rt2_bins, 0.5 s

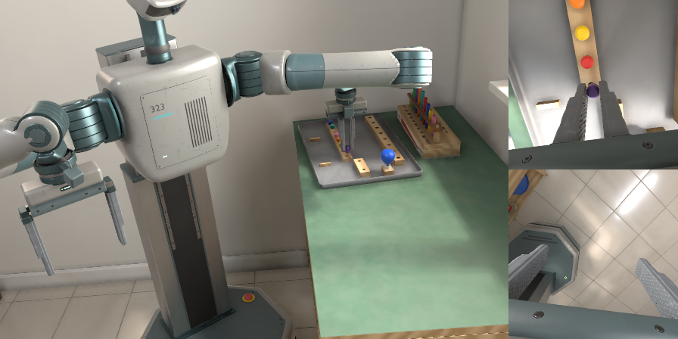R 413 -344 288, 0 0 -100, 0 -100 0, 128. L 67 590 54, 0 0 -100, 47 88 0, 18. Base. Camera 1252 -414 833, -78 42 -48, 52 84 -12

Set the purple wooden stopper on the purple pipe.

0 128 128 128 128 128 128 0 124 196 184 128 129 125 255 128 128 128
